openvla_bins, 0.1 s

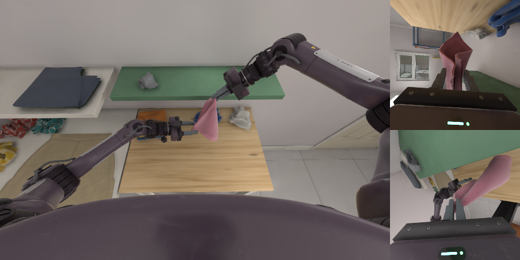R 83 -133 585, -76 42 50, 64 61 47, 4. L -3 -11 711, 95 -4 32, -21 -83 51, 42. Base. Head 0 58. Camera 837, 0 -53 -85

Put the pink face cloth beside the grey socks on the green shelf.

128 128 128 128 128 128 4 128 128 128 128 128 128 46 128 128 128 128 128
